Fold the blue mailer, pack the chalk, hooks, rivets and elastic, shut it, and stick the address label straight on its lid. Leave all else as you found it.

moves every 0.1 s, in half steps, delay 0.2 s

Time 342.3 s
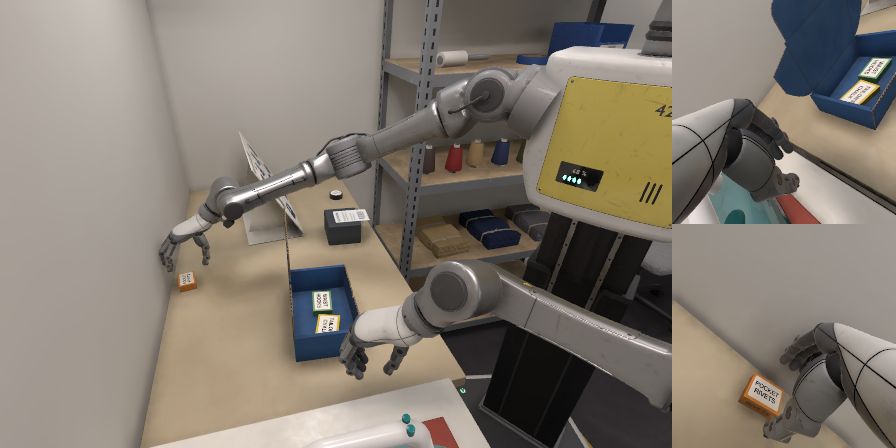C531 R396661458486599495408486464076t511505634i525597636m506597635r489598631e510592484 L517634354500600501596500472027t515471634i524428636m507427635r488427631e613581293

R503530497
R501520497
R503516497m500502500
R503514497
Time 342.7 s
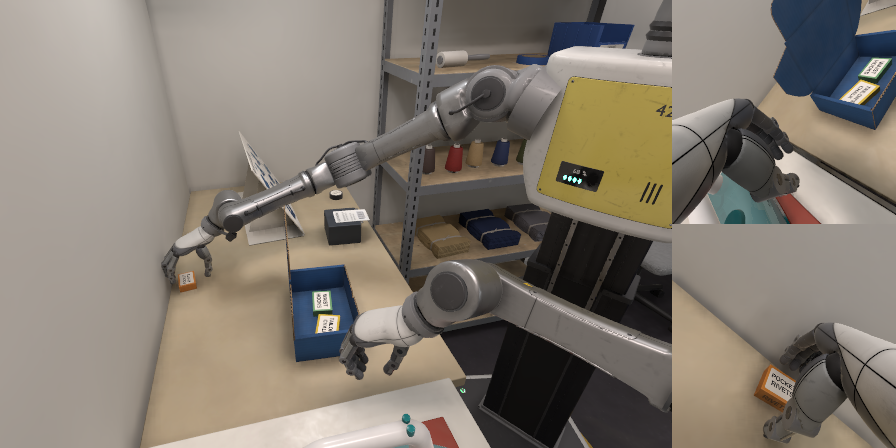C531 R397669457486599495408485464075t511505634i525597636m507596635r489598631e509595478 L517635354500600501596500472027t515471634i524428636m507427635r488427631e613581294

R503506497m500502500
Rm500503500
hold
hold
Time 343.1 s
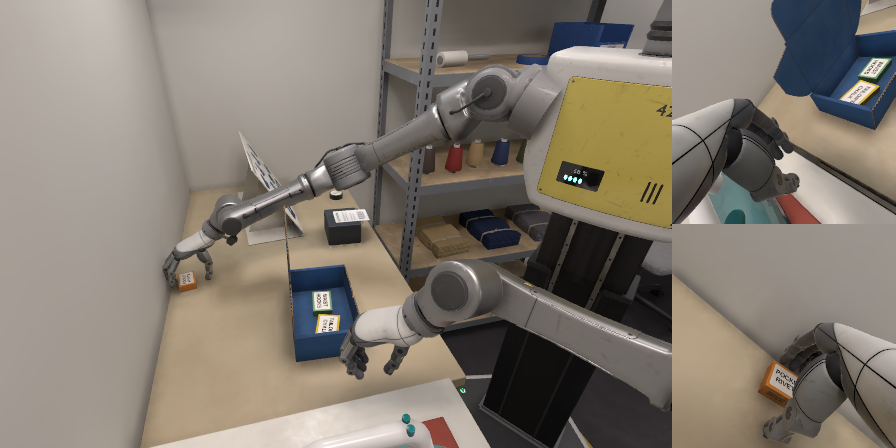C531 R397672457486599495408485464075t511505634i525597636m507596635r489598631e508595476 L517634354500600501596500472027t515471634i524428636m507427635r488427631e613581294

Rt500502500i500497500m500497500r500496500
R503504497499498498500t501503500i500496500m500495500r500495500
Ri500496500m500495500r500495500
Rt501505500i500495500m500495500r500495500
Ri500495500m500495500r500495500
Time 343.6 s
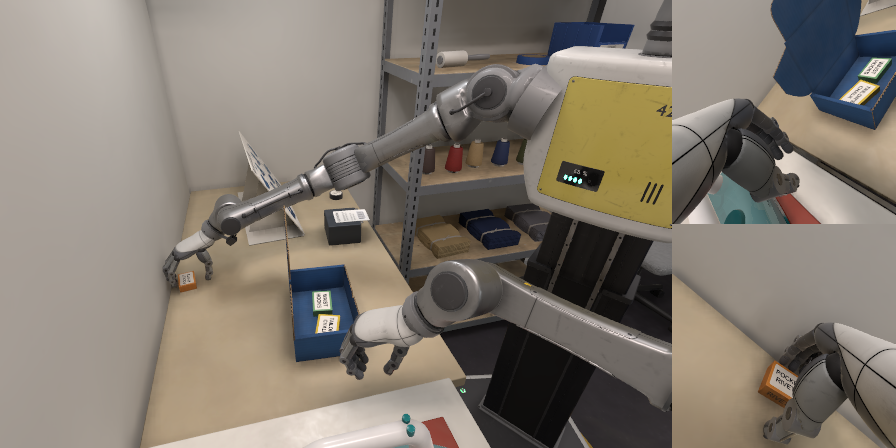C531 R396672456486599495408485463074t511504634i525594636m507593636r489594631e508595475 L517634354500600501596500472027t515471634i524428636m507427635r488427631e612581294

Rt501506500i500495500m500495500r500495500
Ri500495500m500495500r500495500
Rt501507501i500495500m500494500r500495500
Ri500495500m500494500r500495500
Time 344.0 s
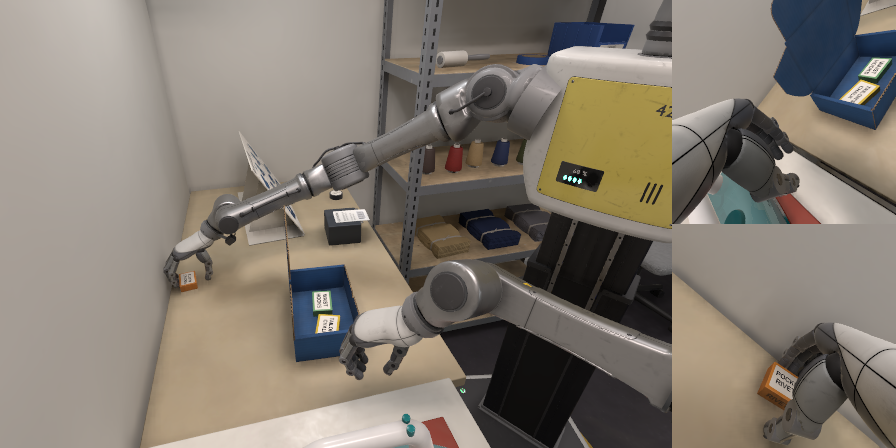C531 R396672456488599495408487463067t511505634i525588636m507588636r489588631e507594475 L517635354500600501596500472027t515471634i524428636m507427635r488427631e613581294

Ri500495500m500494500r500495500
Rt501505500i500495500m500494500r500495500
Ri500494500m500494500r500495500
Rt501505500i500494500m500494500r500495500
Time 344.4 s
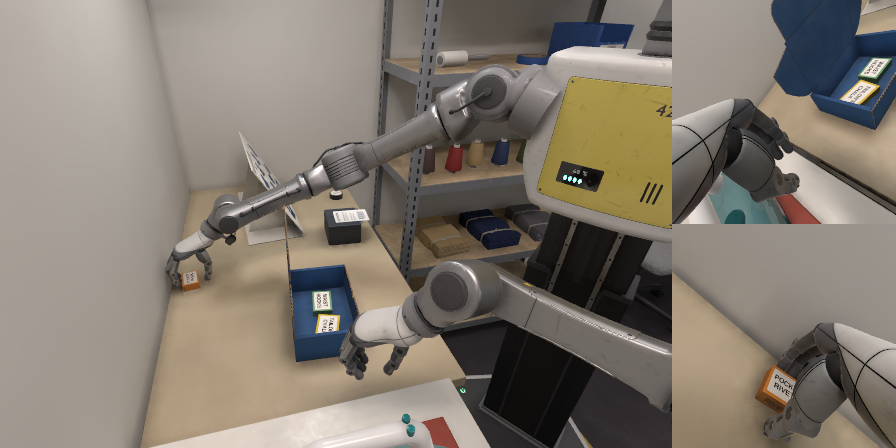C531 R396672456488599495408487463058t511507634i525582636m507581636r489582631e507594475 L517634354500600501596500472027t515471634i524428636m507427635r488427631e613581294

Rt501506500i500494500m500494500r500495500
Rt501506500i500494500m500494499r500495500
Rt501507500i500494500m500494499r499495500
Rt501508500i500494500m500494500r499495500
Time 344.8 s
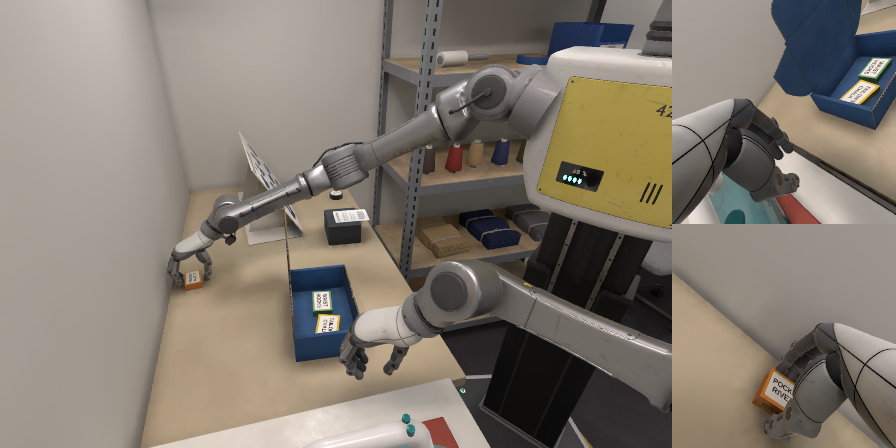C531 R396672456488599495408487463049t512509634i525574636m507573636r489575631e507594475 L517635354500600501596500472027t515471634i524428636m507427635r488427631e613581294

Rt501504500i500499500m499500500r500495500
Rt501511500i499496499m500499499r500494500
Rt501518499i499493497m500497498
Rt502522498i499491497m500495498r500497499
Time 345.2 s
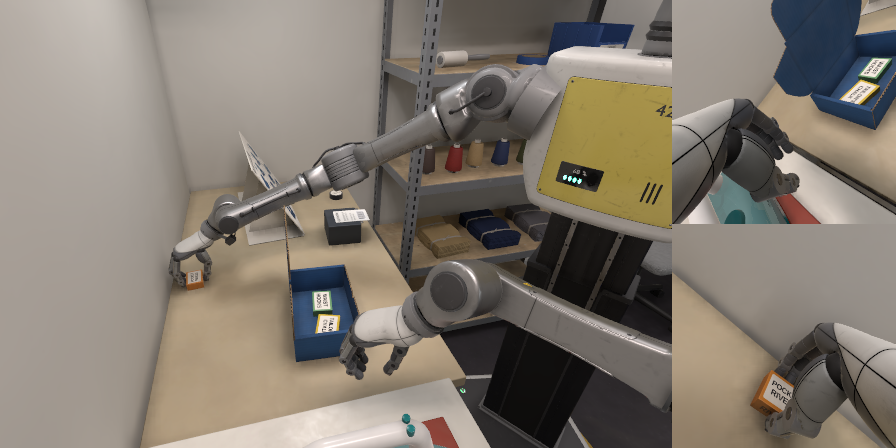C531 R396672456488599495408487463043t512510634i525569636m506569636r488569631e507594475 L517635354500600501596500472027t515471634i524428636m507427635r488427631e613581294

Rt502522497r500496499
Rt502523497i499490497m500494498
R506500498t502522497
Rt502522497
Rt501522497
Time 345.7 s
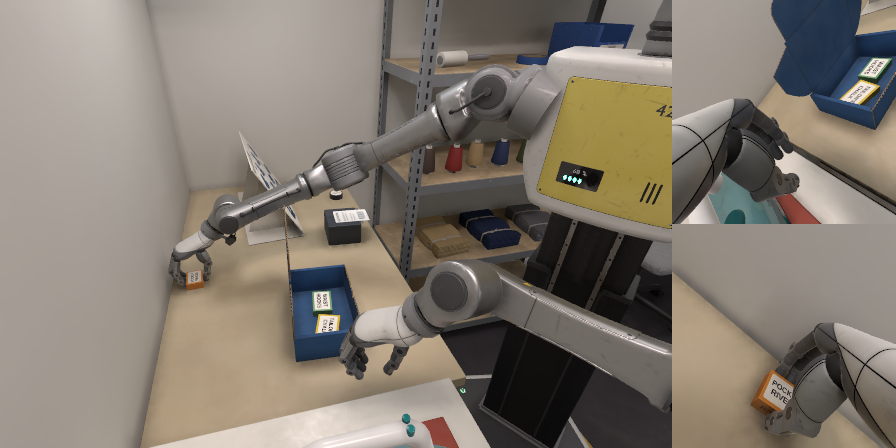C531 R396672456488599495408487463041t512512634i525569635m507568635r488568632e507595475 L517635354500600501596500472027t515471634i524428636m507427635r488427631e613581294

Rt501522497
Rt501522497
Rt501522497
Rt501522497
R506476498t501522497r500495498
R506432498t501522498
R508400503t501522497
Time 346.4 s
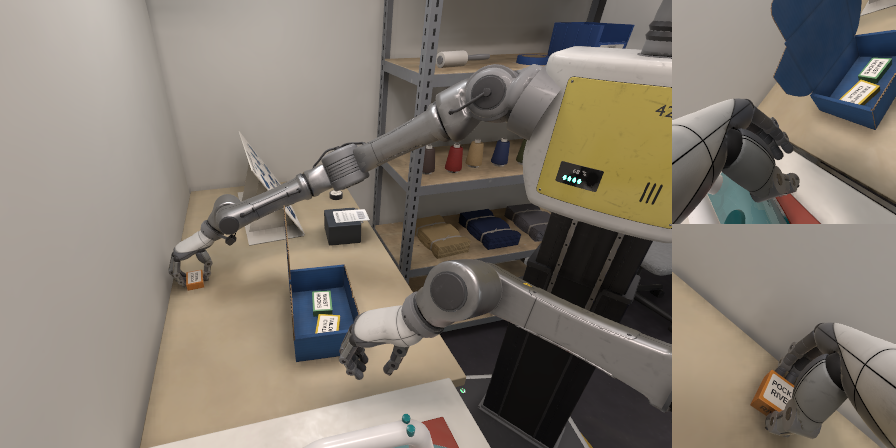C531 R397672456488599495408487463041t512512634i525569635m507568635r488567632e508595475 L517635354500600501596500472027t515471634i524428636m507427635r488427631e613581294

R515392505t501522497r501496499
R537406511500502500500t501522498m500495499
R568434524499506498500t501522498
R590462535497508499500t501522497
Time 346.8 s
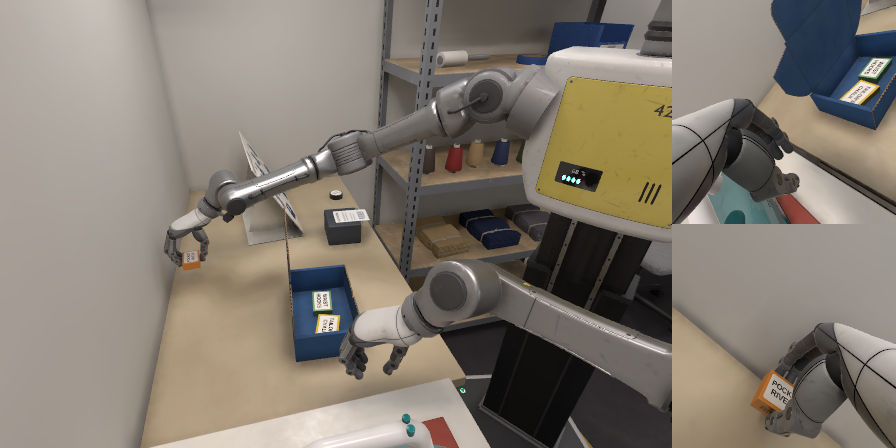C531 R398652457487599495408486463041t512512634i525568635m507568635r489567632e511590488 L517634354500600501596500472027t515471634i524428636m507427635r488427631e613581293

R598478538497508499500t501522497m499495498r500495498
R602488538499508498500t501522497
R602492538499508498500t501522497
R602496538499508498500t501522497r500496498
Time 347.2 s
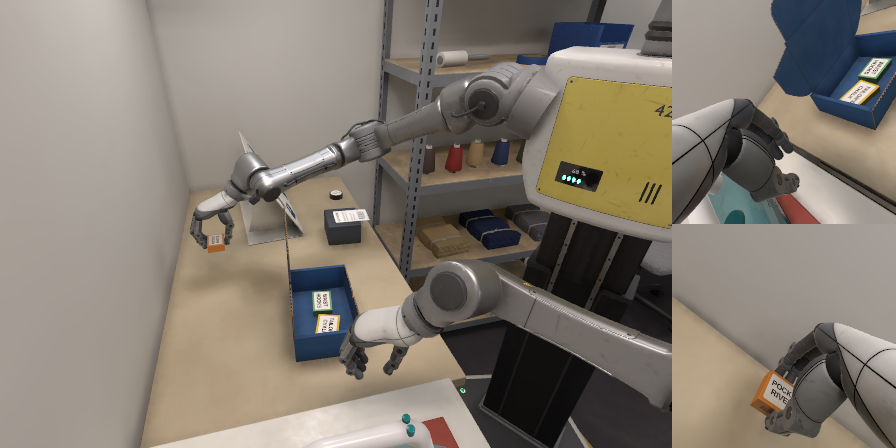C531 R417644464486599496406486469040t512512634i525568635m507568635r489567632e526588508 L517634354501600501596500472027t515471634i524428636m507427635r488427631e613581293

R600498539499508498500t501522497
R601498541499508498500t501522497
R603498540499508498500t501522497r500497499
R603498540501508497500t501522497
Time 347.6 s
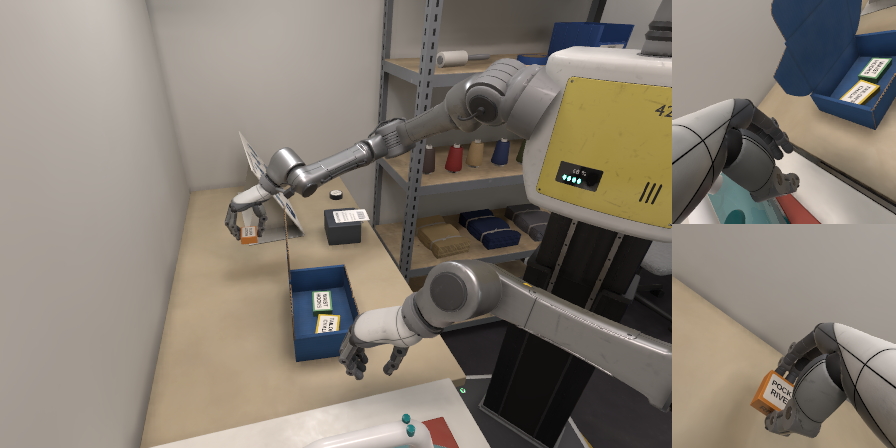C531 R438643473486599496404485475040t512512634i525569635m506568635r489568631e546590520 L517635354501600501596500472027t515471634i524428636m507427635r488427631e613581293

R603498536502508499500t501522497
R606498526500510500500t501522497
R606498511499512498500t501522497
R600500485499512498500t501522497
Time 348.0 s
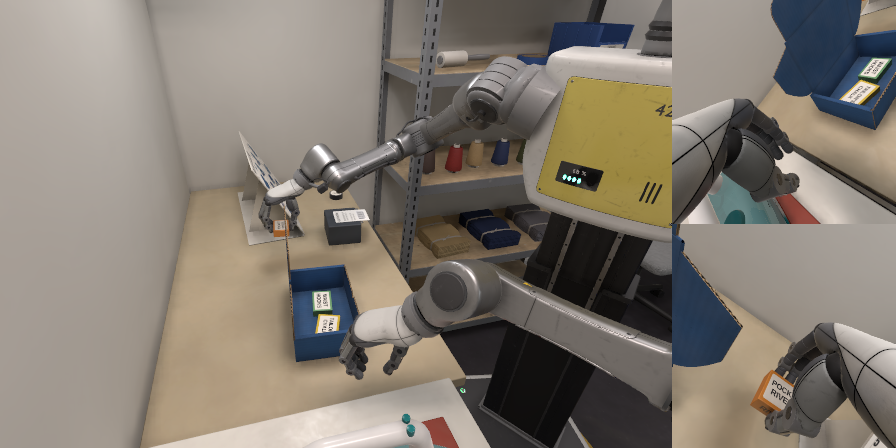C531 R460643481485599498403485482040t512512634i525569635m506568635r489568631e568592528 L517635354501600501596500472027t515471634i524428636m507427635r488427631e613581294

R587500454499512498500t501522497
R569500426501512497500t501522497
R549502409501510497500t501522497
R532502398499508498500t501522497e481564443
